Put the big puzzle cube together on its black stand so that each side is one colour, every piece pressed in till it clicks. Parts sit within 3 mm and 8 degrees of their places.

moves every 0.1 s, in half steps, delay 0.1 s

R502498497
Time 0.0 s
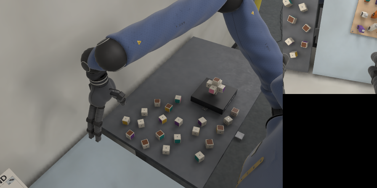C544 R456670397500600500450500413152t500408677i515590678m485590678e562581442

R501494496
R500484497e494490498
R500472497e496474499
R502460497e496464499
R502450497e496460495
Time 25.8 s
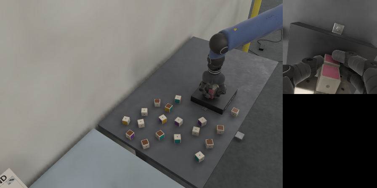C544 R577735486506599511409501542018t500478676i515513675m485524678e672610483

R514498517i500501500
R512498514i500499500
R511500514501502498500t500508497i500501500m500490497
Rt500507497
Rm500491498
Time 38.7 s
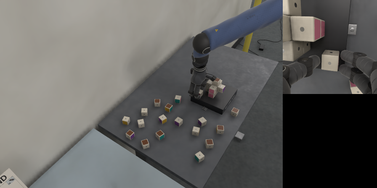C544 R561735492508599513438515423038t500469677i515530678m485530678e652602478

R483496509
R474494517
R471492519500498500500t500504500i500497501m500496500e474504496
R475496505492480500500t500505500i500496501m500495500e480500496
R484500489486460498500t500505500m500495500
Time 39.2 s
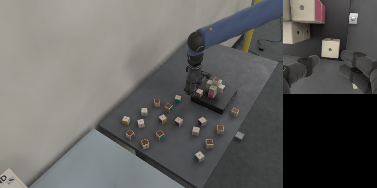C544 R555734496508599512440515422036t500470677i515529678m485528678e647602478

R495502482482450499500t500505500i500494500m500495500e507524512
R502504480481450501500t500501500i500498500m500499500e519538520
R502504486485462502500t500504499i500496499m500497499e512528514
R501500490491476502500t500502500i500497500m500498500
R514496496496490501500t500503499i500497499
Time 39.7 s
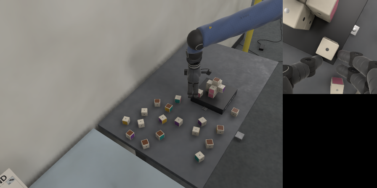C544 R554736492507600499477501403024t500476676i515523678m485523678e648606480

R531496501498498499500t500505499i500496499m500496500
R541498504t500501500i500499500m500499500
R541498504t500499501i500500501
R540498506
R536498507i500501500
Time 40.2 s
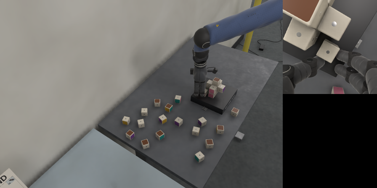C544 R563736493507600499478500402020t500478676i515521678m485521678e656606481

R530498505
R522496504
R520496504
R518498501i500497499
R517498499t500498500
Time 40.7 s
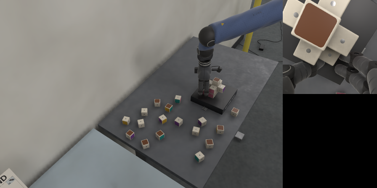C544 R567736495506600499479500402022t500479676i515525679m485521678e663606482

Ri500495499
Rt500497501i500494499
Rt500496501i500493499
R515498498t500491501i500497499m500505501
R509496497t500485500i500503498m500510500
R497492495t500484500i500504498m500509500e478496496
R471484493502502499500t500488500i500503498e459490492
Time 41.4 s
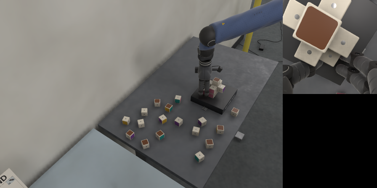C544 R568735495506600498479500402031t500473677i515527679m485525678e664606482

R443476489506502500500t500493500
R414476487513506498500t500503500i500502500
R399482489520510497500t500506500i500501501
R391494488523510501500e387496472
R395506487524510503500t500504500
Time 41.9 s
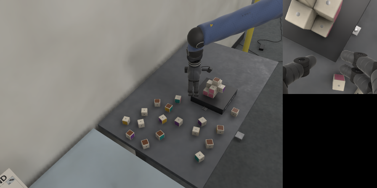C544 R548731493508599509473510404043t500465676i515531678m485531678e639602476

R419512490520508502500
R447510495512504502500t500501500
R474504496506502502500
hold
hold
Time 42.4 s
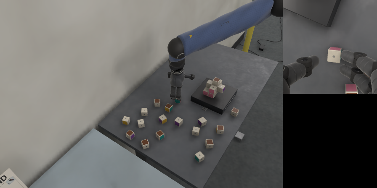C544 R532734492507598520468521408040t500468676i515531678m485531678e625604472

hold
R497514495
R495532494502498501500
R497540497
R501534498
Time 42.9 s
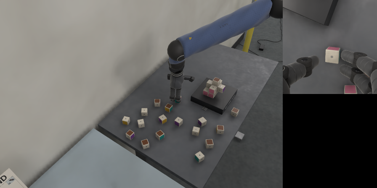C544 R532737492507598520469522408040t500468676i515531678m485531678e624606473

R501522498t500503500i500498500m500498500e491516503
R501514496i500497500m500497500
R499506496t500505500i500495500m500495500
Rt500505500i500495500m500495500
R499498498i500495500m500495500
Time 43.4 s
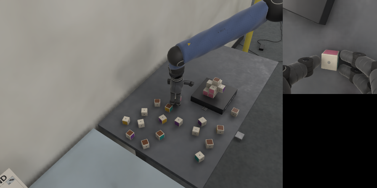C544 R532744492507598521469522408033t500472676i515527678m485527678e623610474

Rt500500501i500499500m500499500
Rt500503499i500498499m500498499
R501498498t500506498i500497499m500497499
Rt500509497i500495498m500495498
hold
Ri500494499m500494499
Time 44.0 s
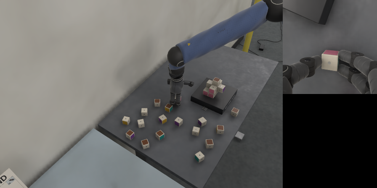C544 R532744492507598521469522408029t500474676i515525678m485525678e623610474

R503486497500504500500
R507474498499510502500
R517458499497528503500i500494498m500494498
R527446500496550505500
R537444503496568507500e540496512
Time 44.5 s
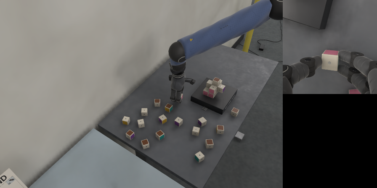C544 R534738492508598518454520413028t500475676i515525678m485525678e626608474

R541448502494578507500e541492510
R543454503494584505500e533478502
R546456501495586503500e535480502
R550462500496584501500e534478500
R554466502494584498500e535484502
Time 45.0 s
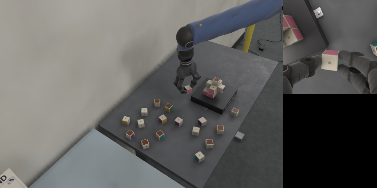C544 R546725492511599506406513469028t500475676i515525678m485525678e638603476

R556470502495584496500e532480499
R557478505498584493500e533488502
R560484503498580491500e537504509
R560492503498574491500e534496504
R550498500498556491500e527494502
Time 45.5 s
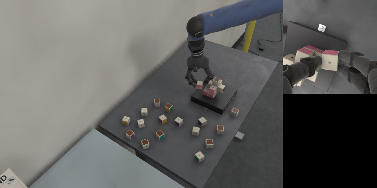C544 R564720494515599492415517549028t500475676i515525678m485525678e652598477

R538498499500534494500e520502504
R519498499501516496500
hold
hold
R506500500499498502500
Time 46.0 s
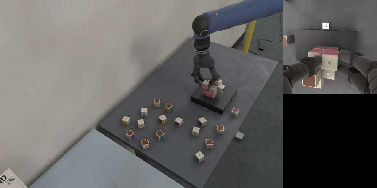C544 R569720494517598490424519563028t500475676i515525678m485525678e655597477

R515502500499498504500
R516504501
R511506499
R506504495
Rt500505499i500496499m500496499
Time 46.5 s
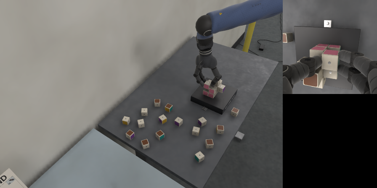C544 R572722495515598489424518562028t500475676i515525678m485525678e659599478

R503498497t500502500i500498500m500498500
R503500497t500499500i500501500m500501500
R503500497499500498500t500498500i500502500m500502500
R502502499495500494500t500497500i500502500m500502500
R500506500489500486500e439506494
